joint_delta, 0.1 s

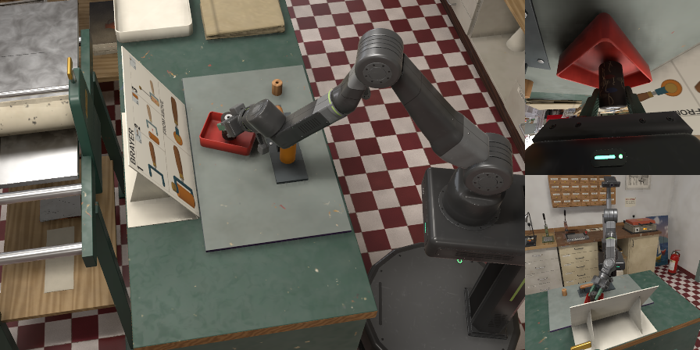R joints 5 53 84 -83 27 111, 744 -170 81, 52 -50 -70, 69 72 0, 44. Torso joints 478. Base. Camera 534 1076 1492, 5 -60 -80, -99 -10 1

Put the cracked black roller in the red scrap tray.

R504510501476496524490 B500500500
